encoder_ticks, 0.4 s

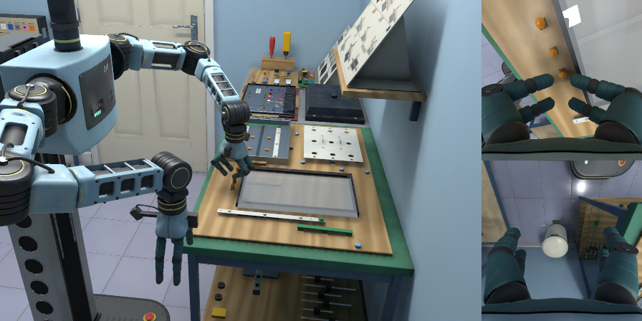R joints 82 77 -98 125 -101 78 139, 373 -291 114, 0 0 -100, 0 100 0, 112, tips 19 -66 131, 19 66 131, -19 66 131, -19 -66 131. L joints 77 45 -100 102 -101 75 36, 442 176 58, -4 0 -100, 92 -39 -3, 18, tips 19 17 109, 19 -17 109, -19 -17 109, -19 17 109. Torso joints 732. Base. Camera 592 -1045 777, -9 88 -47, 99 11 2
2979,2925,931,3473,898,2936,3635,112,19,-66,131,19,66,131,-19,66,131,-19,-66,131,2927,2566,915,3212,894,2901,2459,18,19,17,109,19,-17,109,-19,-17,109,-19,17,109,732,0,0,2048

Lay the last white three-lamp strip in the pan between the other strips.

2979,2926,931,3473,898,2935,3635,112,19,-66,131,19,66,131,-19,66,131,-19,-66,131,2947,2411,888,3163,894,2893,2136,18,19,18,109,19,-17,109,-19,-18,109,-19,18,109,733,0,0,2048
